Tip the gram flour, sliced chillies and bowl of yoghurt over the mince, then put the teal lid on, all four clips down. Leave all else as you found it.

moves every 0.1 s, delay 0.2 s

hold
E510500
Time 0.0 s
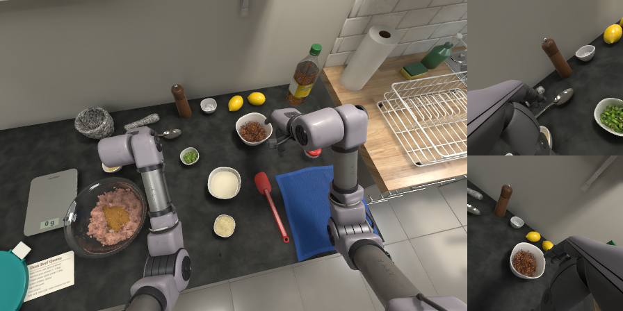C565 R532637329500600500479500598096t515488623i526605624m505606625r484606622l460602603e575643260 L429660331500600500520500402096t515512623i526395624m505394625r484394622l460398603e460643239 E488565

E533501
E558502
E572503
E564503
hold
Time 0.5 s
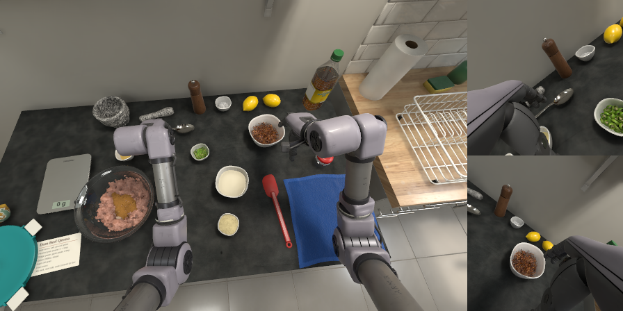C566 R541637326499600500489500599096t515488623i526605624m505606625r484606622l460602603e577643252 L438660337500600500510500401096t515512623i526395624m505394625r484394622l460398603e460643243 E499566

hold
hold
hold
hold
hold
hold
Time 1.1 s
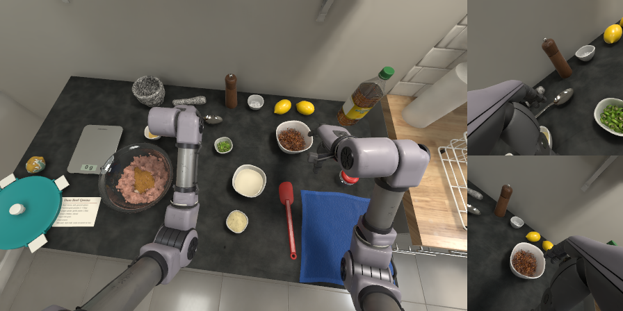C566 R558637313500600500511500599096t515488623i526605624m505606625r484606622l460602603e578643233 L461661347500600500489500401096t515512623i526395624m505394625r484394622l460398603e462644249 E507566

R496504499500500504500
R491509497500500509500
R483515493500502516500
R476519491500503524500
R472519489500504531500
R471515487499506535500
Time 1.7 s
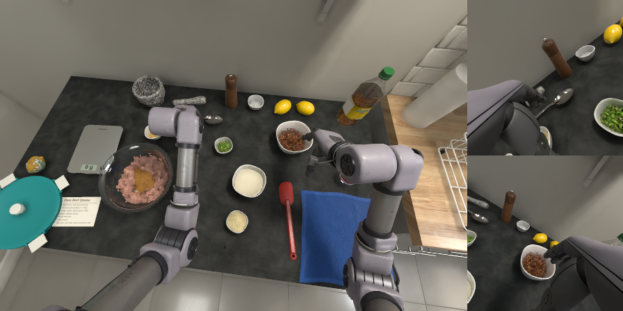C566 R551643311478597500513502599096t515488623i526605624m505606625r484606622l460602603e580645227 L461661347500600500489500401096t515512623i526395624m505394625r484394622l460398603e462644249 E507566

R473507487497509537500
R476500488496510537500
R483493491495511536500
R487488493494512537500
R492484495494512536500
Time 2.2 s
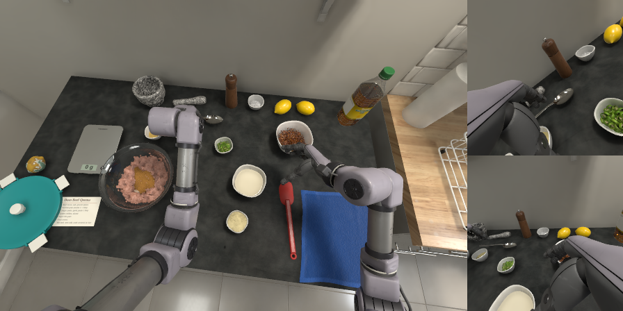C566 R536644305424565504521519596096t515488623i526605624m505606625r484606622l460602603e585648210 L461661347500600500489500401096t515512623i526395624m505394625r484394622l460398603e462644249 E507566

R497482497493512535500
R502480499492513535500
R507478501492513535500
R512478502491513534500
R515478504491513534500
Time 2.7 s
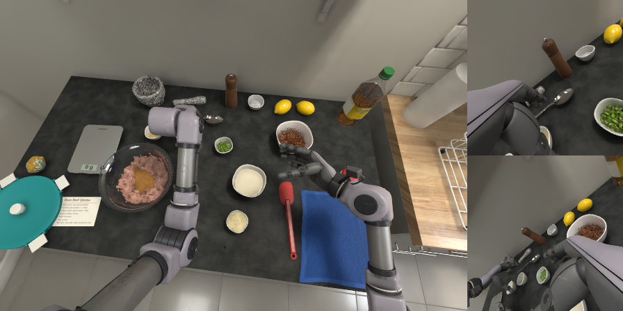C566 R534633304403514517522544587096t515488623i526605624m505606625r484606622l460602603e587648201 L461661347500600500489500401096t515512623i526395624m505394625r484394622l460398603e462644249 E507566

R519478505491513534500
R523479506491513535500
R528480507491513535500
R530482507491512534500
R533485507491512535500
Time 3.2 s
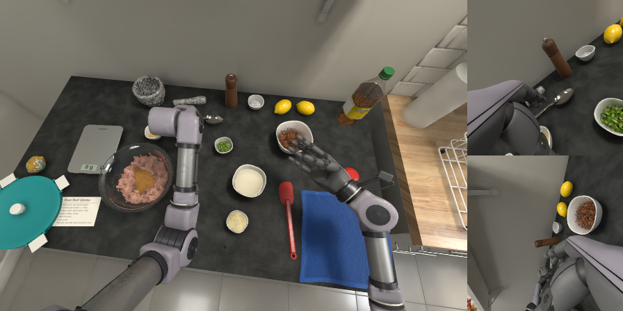C566 R546618308421457544503569573096t515488623i526605624m505606625r484606622l460602603e588647192 L461661347500600500489500401096t515512623i526395624m505394625r484394622l460398603e462644249 E507566

R535487507491512535500
R537490507492512535500
R538492506492511535500
R539496505492511536500
R539498504493511536500
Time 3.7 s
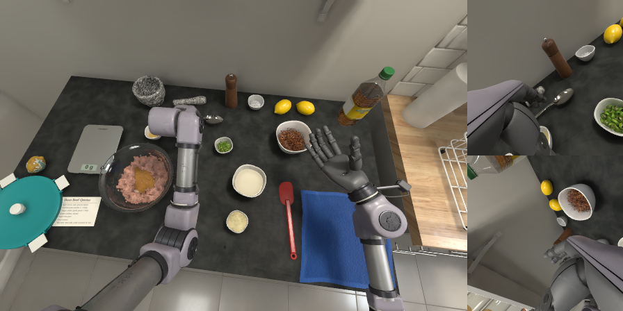C566 R567611312469431565472572563096t515488623i526605624m505606625r484606622l460602603e588647188 L461661347500600500489500401096t515512623i526395624m505394625r484394622l460398603e462644249 E507566

R539501503494511536500
R538503503494511536500
R535506502494510536500
R534508501495510536500
R532511500496510537500
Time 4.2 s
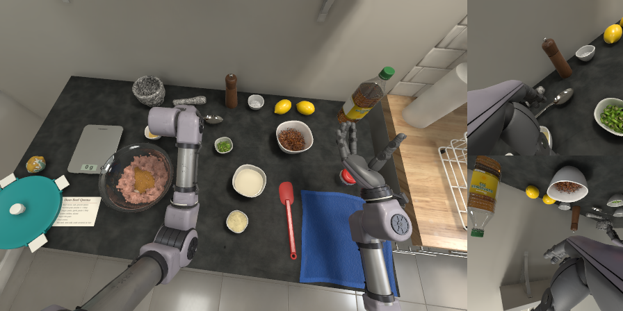C566 R587612315521436574444555563096t515488623i526605624m505606625r484606622l460602603e586647186 L461661347500600500489500401096t515512623i526395624m505394625r484394622l460398603e462644249 E507566

R529513500497509537500
R525514499497509537500
R523515499497509537500
R519517499498508536500
R514517499498508536500
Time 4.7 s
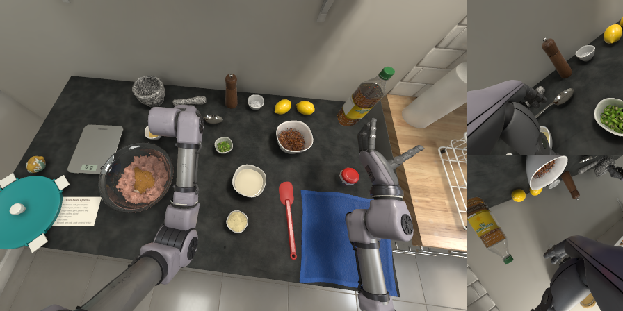C566 R606621314568477570431512571096t515488623i526605624m505606625r484606622l460602603e583649187 L461661347500600500489500401096t515512623i526395624m505394625r484394622l460398603e462644249 E507566

R510517499499508536500
R505516500499508537500
R501515500499507537500
R497514501500507537500
R492513502500507537500
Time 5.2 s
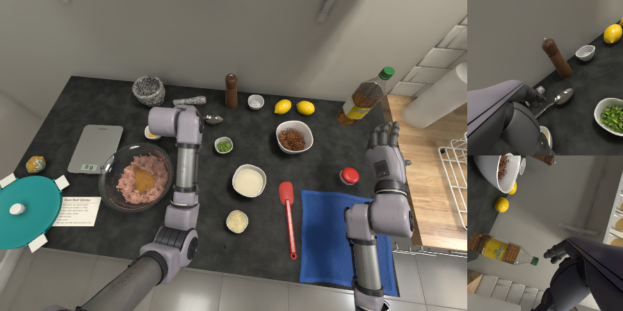C566 R611632314575529560447472580096t515488623i526605624m505606625r484606622l460602603e580651191 L461661347500600500489500401096t515512623i526395624m505394625r484394622l460398603e462644249 E507566

R487510503500506537500
R482507504499505537500
R479504504499504537500
R477500505500504533500
R478498504500503528500
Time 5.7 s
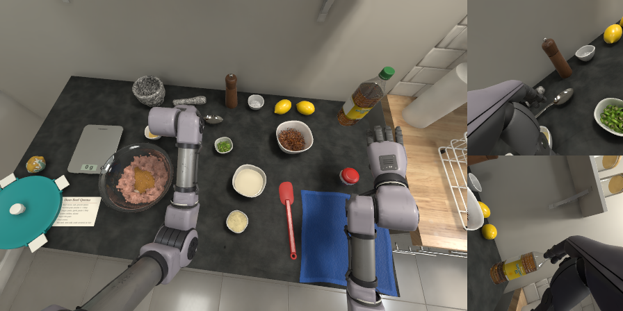C566 R602639315545572552484449584096t515488623i526605624m505606625r484606622l460602603e576652198 L461661347500600500489500401096t515512623i526395624m505394625r484394622l460398603e462644249 E507566

R483498503500502520500
R489498502499501513500
R495499501500500506500
R499499500500500502500
hold
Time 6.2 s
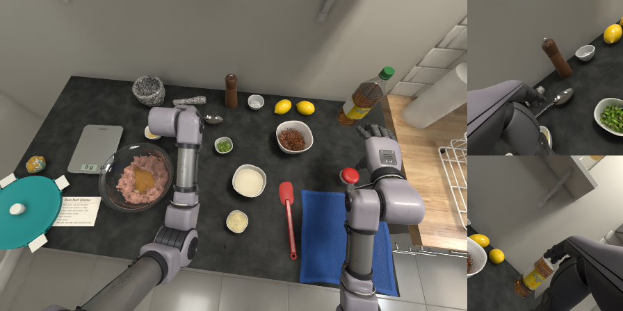C566 R594638316522584551504448585096t515488623i526605624m505606625r484606622l460602603e572653203 L461661347500600500489500401096t515512623i526395624m505394625r484394622l460398603e462644249 E507566

hold
hold
B495494500
B487483500
B477471500
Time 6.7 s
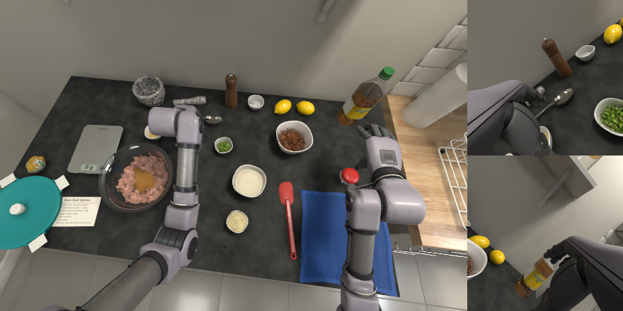C566 R594638316521584551505448585096t515488623i526605624m505606625r484606622l460602603e573653203 L461661347500600500489500401096t515512623i526395624m505394625r484394622l460398603e462644249 E507566

B469461500
B465456500
B463453500
B462452500
B465457500
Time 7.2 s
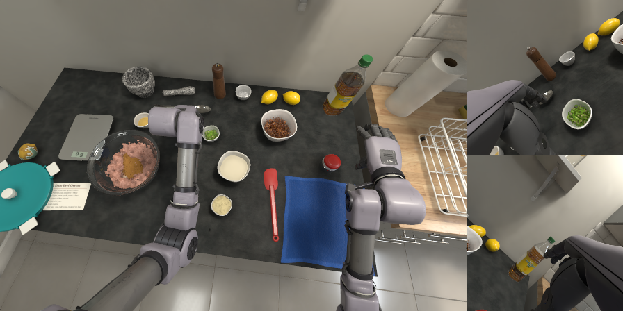C566 R598637316521584550505448585096t515488623i526605624m505606625r484606622l460602603e574651205 L466659347500600500488500401096t515512623i526395624m505394625r484394622l460398603e464642252 E507566

R499500501 B471463500
B479473500
B488484500
hold
hold
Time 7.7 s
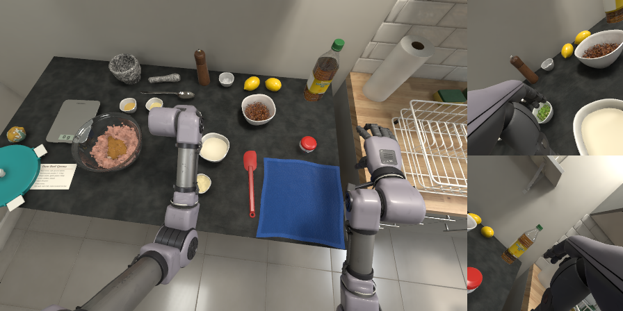C566 R598637315522584550505448585096t515488623i526605624m505606625r484606622l460602603e575652203 L466660346500600500488500401096t515512623i526395624m505394625r484394622l460398603e465642250 E507566

hold
hold
hold
hold
hold
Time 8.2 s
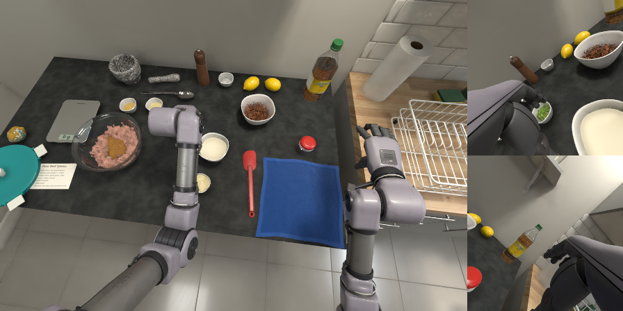C566 R597637315522584550505448585096t515488623i526605624m505606625r484606622l460602603e575652203 L465660347500600500488500401096t515512623i526395624m505394625r484394622l460398603e465643250 E507566

hold
Lr501507501l500501500
Lr503533498l504518506
Lr505561474l510548499
Lr504553453l512561473
Lr501528451l508541454
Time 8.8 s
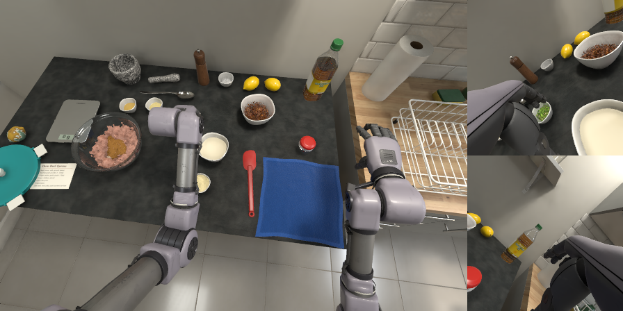C566 R597637315521584550505448585096t515488623i526605624m505606625r484606622l460602603e575652203 L465660347500600500488500401096t515512623i526395624m505394625r487432617l465421609e465643250 E507566

Lr500506471l502514460
hold
Lr500500496l500500494
L499500497500500499500t500497501i500503501m500503500l500500498
L498501491500499497500i500501500m500502500
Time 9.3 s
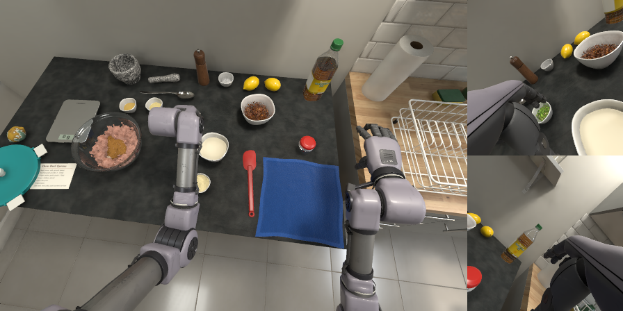C566 R597637315521584550505448585096t515488623i526605624m505606625r484606622l460602603e575652203 L465660347500600500488500401096t515512623i526395624m505394625r489460568l473462561e465643250 E507566

L495501481500498494500t500486503i500506502m500507501r500500498l500500498
L491501468499497489500t500498500i500502500m500502500r500501500l500501500
L487501456499496483500t500501500r500500501l500500501
L485501447499495478500r500500501l500500501
L484503443499495475500
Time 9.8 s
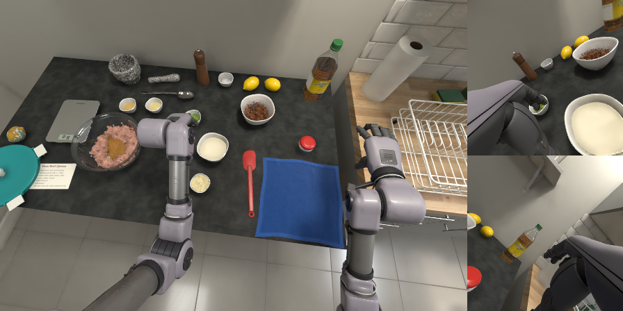C566 R597637316521584550505448585096t515488623i526605624m505606625r484606622l460602603e575652203 L463660337512599500491501400090t515504625i525400626m505399626r489460566l473463559e462646243 E507566

L483507443499494474500
L485513448499494475500
L489518455498495477500
L493520467499497481500
L495518480499498487500
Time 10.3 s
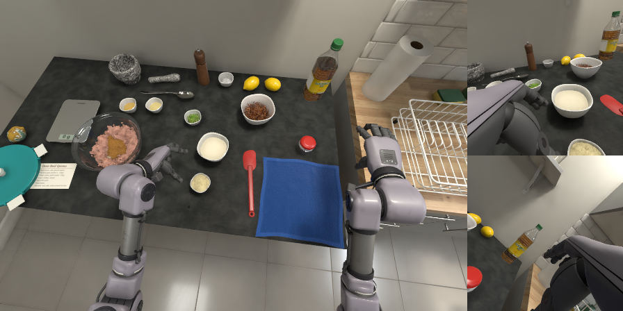C566 R597637315521584550505448585096t515488623i526605624m505606625r484606622l460602603e576652203 L456663310551586503502502400093t515508624i525403627m505398625r489460566l473463560e431654212 E507566

L497512491500498493500
L499505497
hold
L500500500
hold
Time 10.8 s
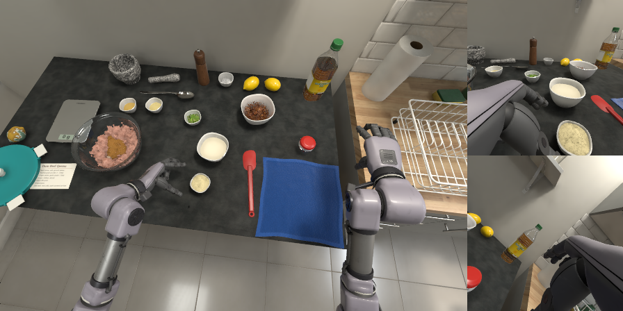C566 R597637315521584550505448585096t515488623i526605624m505606625r484606622l460602603e575652203 L455669302564576504506500400093t515508624i525403627m505398625r489460566l473463560e413648196 E507566

L502501500
L506503500
L512507499
L519512499
L523516498
L524518499
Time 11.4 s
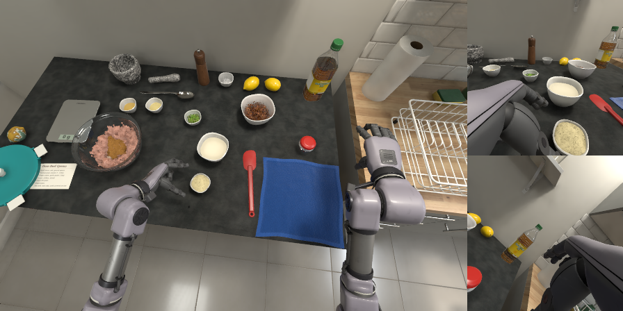C566 R597637315522584550505448585096t515488623i526605624m505606625r484606622l460602603e575652203 L458671302564576504506500400093t515508624i525403627m505398625r489460566l473463560e419650195 E507566

L520518499
L516517499
L511514499
L507511500
L504506500
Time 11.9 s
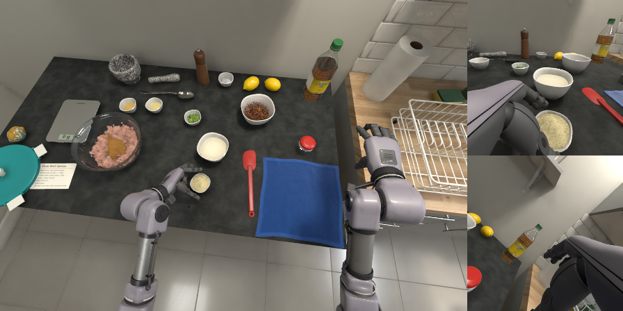C566 R597637315522584550505448585096t515488623i526605624m505606625r484606622l460602603e575652203 L469680301564576504506500400093t515508624i525403627m505398625r489460566l473463560e439653194 E507566

hold
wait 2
Lt500497500m500503500
Lt500495500i500498499m500505500
L500501500t500495500i500498499m500505500
Lt500496500m500505500
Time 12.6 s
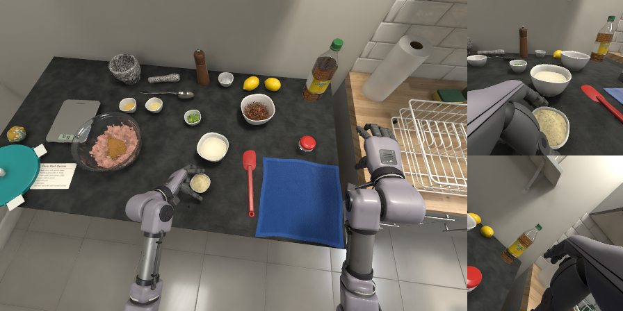C566 R597637315521584550505448585096t515488623i526605624m505606625r484606622l460602603e575652203 L470682301564577504506500400091t515507624i525403627m505398625r489460566l473463560e443653194 E507566

L500500500t500495500i500496498m500505500
Lt500495500m500505500
Lt500496500i501491498m500505500
Lt500496500m500505500
Lt500496500m500505500
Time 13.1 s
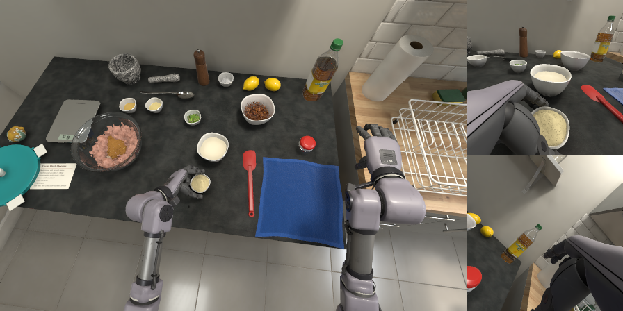C566 R597637315522584550505448585096t515488623i526605624m505606625r484606622l460602603e575652203 L470682301564577504506500400078t515499625i525405627m505407625r489460566l473463560e443653194 E507566

Lt500496500m500505500
Lt500496500m500505500
Lt500496500m500499500
Lt500496500i500501500m500502500r500500499l500500499
Lt500489500i500504501m500506499r500500497l500500498
Lt500483499i500506502m500510499l500500497
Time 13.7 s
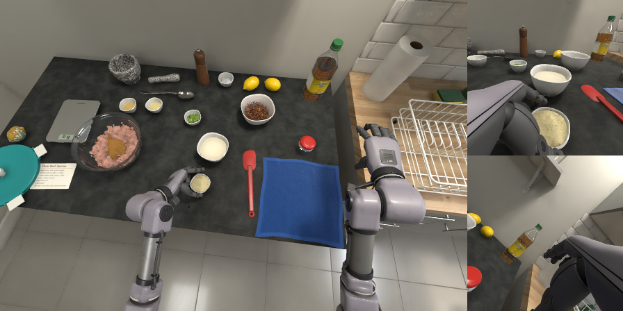C566 R597637315522584550505448585096t515488623i526605624m505606625r484606622l460602603e575652203 L470682301564577504506500400073t515494624i526398626m505413625r489460566l473463560e443653194 E507566

Li500503501r500500497
L500499500i500503500m500512498r500500497l500500498
L500495500t501486499m500513498r500500497l500500498
L500490500r500500497l500500498
L500484500t501484499r500499497l500500498
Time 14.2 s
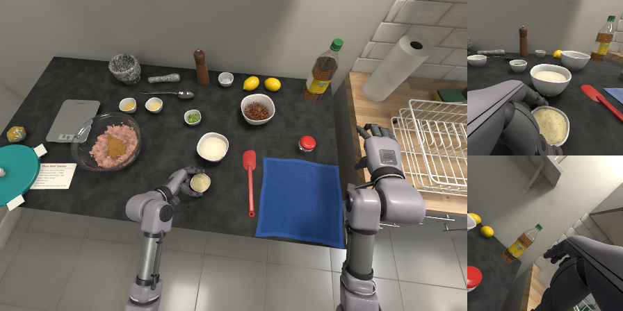C566 R597637315521584550505448585096t515488623i526605624m505606625r484606622l460602603e575652203 L470682301564577504506500400065t515489625i525406628m505412626r489460562l473463556e443653194 E507566

L500479501
L500478501r500499498l500499498
L500479500
L500485500r500499498l500499498
L500492500
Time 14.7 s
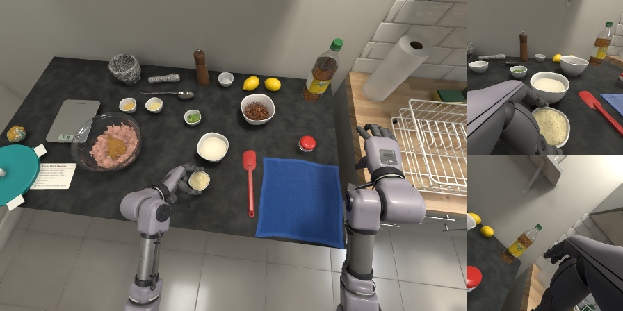C566 R597637315521584550505448585096t515488623i526605624m505606625r484606622l460602603e575652203 L470674301564577504506501400065t515490625i525407628m505413625r488459558l473462554e444653195 E507566

L500497500
Lr500499499l500499499
hold
hold
L496495502
L492490504
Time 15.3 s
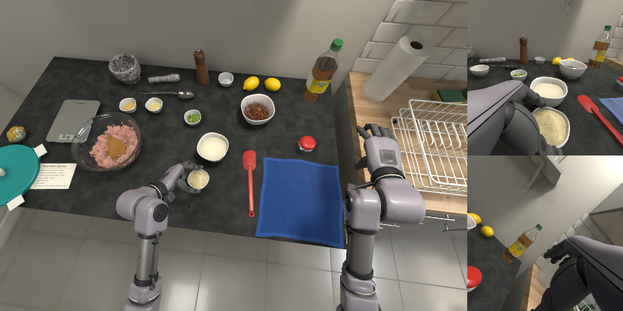C566 R597637315522584550505448585096t515488623i526605624m505606625r484606622l460602603e575652203 L470670301564577504506500400065t515490625i525407628m505413625r488457555l472461551e444653196 E507566

L483483509500501500500
L475479514
L465477519
L459478522500501500500
L455481524t501483498m500510498l500499500
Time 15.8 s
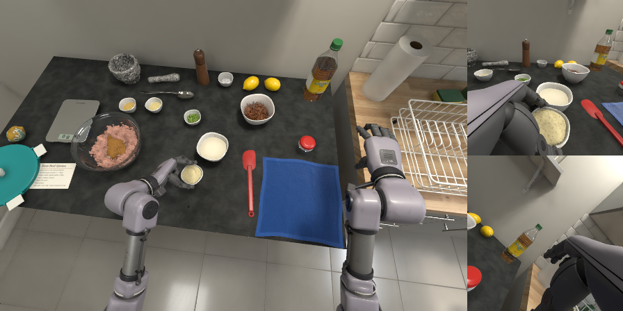C566 R597637315521584550505448585096t515488623i526605624m505606625r484606622l460602603e575652203 L464664304564577503505500400065t515490625i525407628m505413625r488457555l472461551e430653201 E507566

L452484525500501500500
L452488525500502500500
L452491525
L453493526500501500500
L451494526
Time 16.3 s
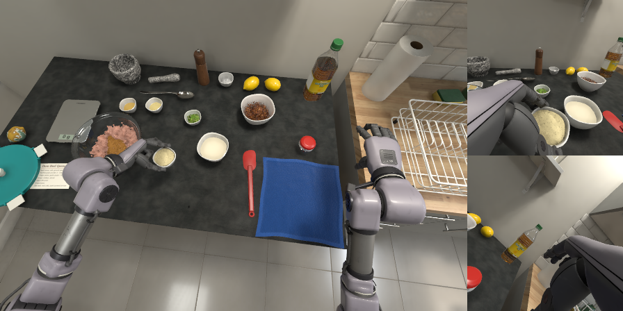C566 R597637315521584550505448585096t515488623i526605624m505606625r484606622l460602603e576652203 L441655317564576501502500400065t515490625i525407628m505413625r488457555l472460551e387635214 E507566

L451494526501501501500
L452495525501501502500
L456496524500501504500
L457496523500501506500
L460495522500501509500
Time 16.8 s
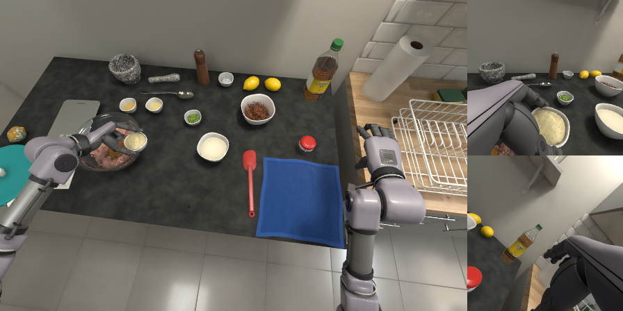C566 R597637315521584550505448585096t515488623i526605624m505606625r484606622l460602603e575652203 L416652330564577500500500400065t515490625i525407628m505413625r488457555l472460551e372616224 E507566

L463494520500500512500
L468494518500500513500
L470494517500500515500
L473494515500500516500
L476494514500500517500
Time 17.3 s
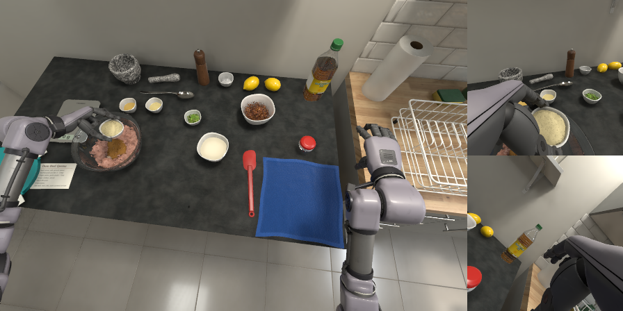C566 R597637315522584550505448585096t515488623i526605624m505606625r484606622l460602603e575652203 L394649342548588499498500400065t515490624i525407628m505413625r488457555l472460551e376616238 E507566

L481494512501500519500
L487494510501500520500
L494495506500500520500
L500496503500500520500
L504498501500500520500
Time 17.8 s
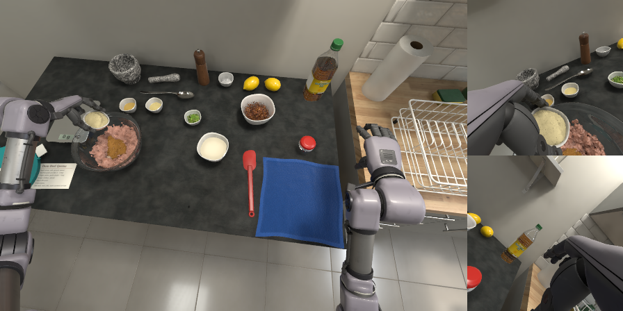C566 R597637315522584550505448585096t515488623i526605624m505606625r484606622l460602603e575652203 L383647348522598500498500400065t515490624i525407628m505413625r488457555l472460551e381619245 E507566

L507498500501500520500
L508499500501500520500
L508499500500500520500
L508499500500500520500
L508499500500500520500
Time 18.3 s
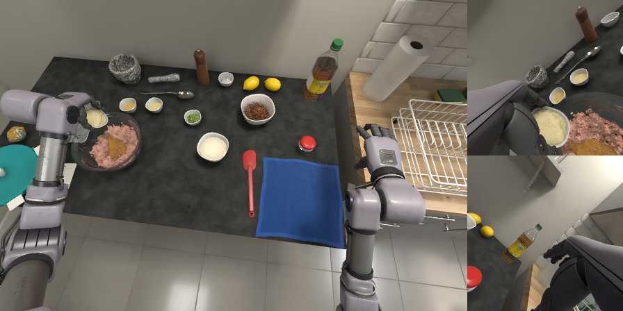C566 R597637315522584550505448585096t515488623i526605624m505606625r484606622l460602603e575652203 L383646349486599501498500400065t515490624i525407628m505413625r488457555l472460551e392628249 E507566

L509499500500500520500
L509499500500500520500
L509499500500500520500
L509499500500500521500
L509499500500500520500
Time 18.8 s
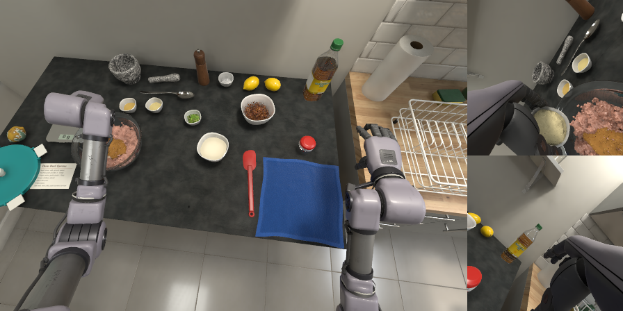C566 R597637315522584550505448585096t515488623i526605624m505606625r484606622l460602603e575652203 L386645349453588501498500400065t515490624i525407628m505413625r488457555l472460551e410637252 E507566

L509499500500500520500
L508499500500500520500
L508501500500500521500
L509502500500500520500
L509502500500500520500
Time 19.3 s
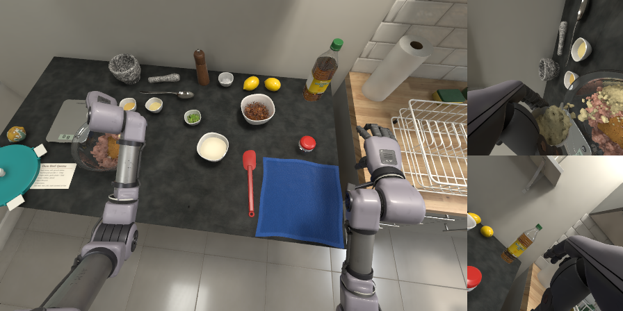C566 R597637315522584550505448585096t515488623i526605624m505606625r484606622l460602603e575652203 L389643349425566501499500400065t515490624i525407628m505413625r488457555l472460551e427643252 E507566

L508502500501500520500
L507503500501500520500
L507504499500500520500
L507504500500500520500
L506504500500501518500
